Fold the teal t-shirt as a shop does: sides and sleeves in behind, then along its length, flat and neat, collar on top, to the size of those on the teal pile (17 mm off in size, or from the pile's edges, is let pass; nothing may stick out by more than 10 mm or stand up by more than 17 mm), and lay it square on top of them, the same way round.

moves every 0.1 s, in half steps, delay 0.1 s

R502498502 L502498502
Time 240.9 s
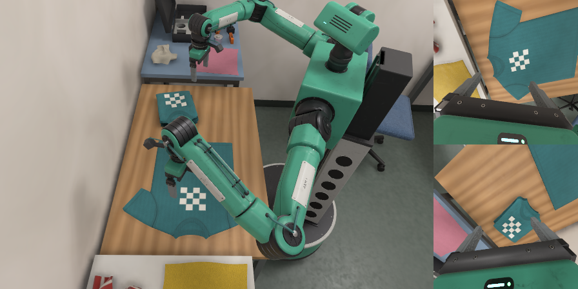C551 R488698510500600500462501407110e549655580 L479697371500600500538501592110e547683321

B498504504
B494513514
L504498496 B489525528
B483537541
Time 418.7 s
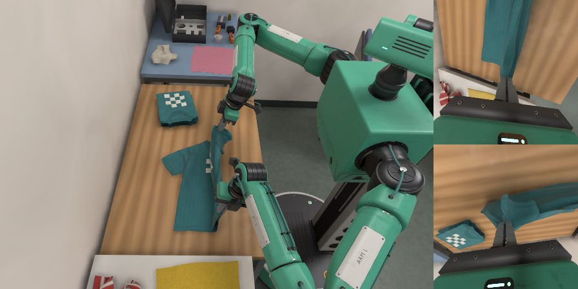C551 R512713441471596499502500400003e538656534 L510723357467595499595533502003e557671270

R548556502500500496500 L540546503
R548556502500500496500 L540544501500500498500
R550558502500500494500 L538544501
R550556500500500492500e500528498 L538544501500500496500
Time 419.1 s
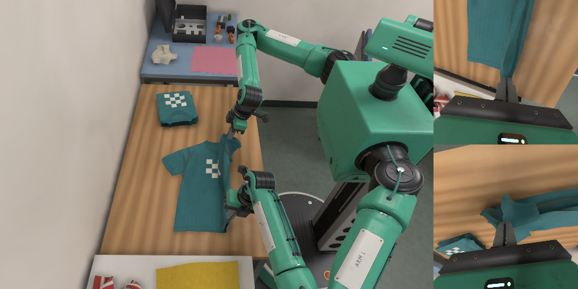C551 R520723441474596499502500400003e539663534 L517732357469595499595531502003e560676269

R550556500500500490500 L536544503500500496500
R550558502502500488500 L534544501500500494500
R550558502502500488500 L534546501500500494500
R546554500500498490500 L530542501500500494500
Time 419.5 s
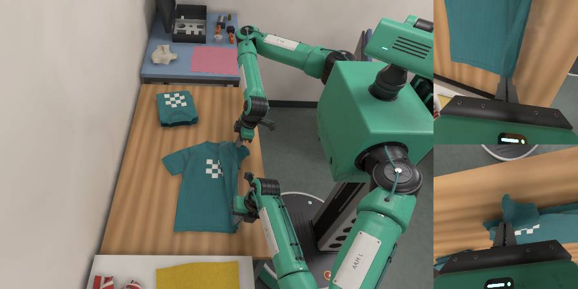C551 R532737441481598499502500400003e539670534 L526743357472596499596528502003e562681269

R542548501500498490500 L528536501502500496500
R534540503500500492500 L524530501502500496500e504508500
R526530501500500494500 L516520501
R514516500 L508510502
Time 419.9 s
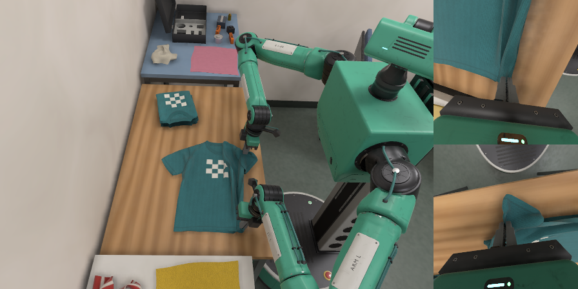C551 R540747442488599499502500400003e540677533 L531751357475597500597525502003e564685268

R506504500
hold
L502498500
hold
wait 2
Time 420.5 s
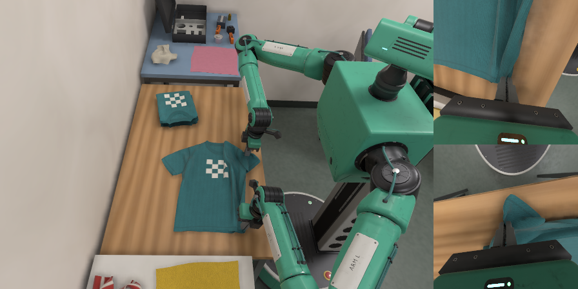C551 R542750441489599499502499400003e540678533 L532753357476597500597524502003e564685268

R500500502
hold
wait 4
R502498502500500500510 L502498500500500500510
R502498502500500500509 L502498500500500500509
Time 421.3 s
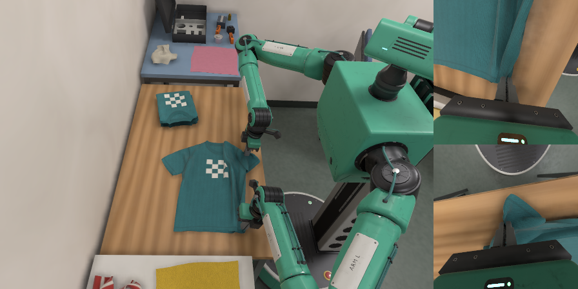C551 R542750442489599499502499400003e540678533 L532753357476597500597524502003e564685268

R502498500
hold
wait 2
R502498500500500500512 L502498502500500500512
R502496500
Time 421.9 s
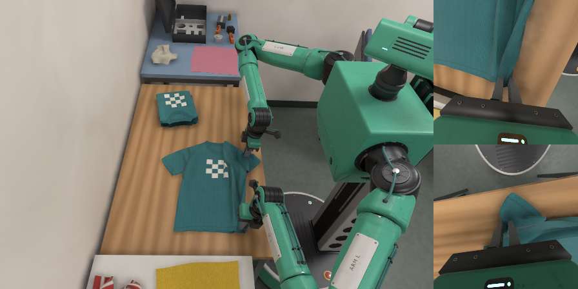C551 R542750442489599499502499400012e540678533 L532753357476597500597524502012e564685268

R502494502500500500520 L500496500500500500514
R502494502 L500494500
R500490500500502500500 L502488500
R500478500500508500500 L502478500
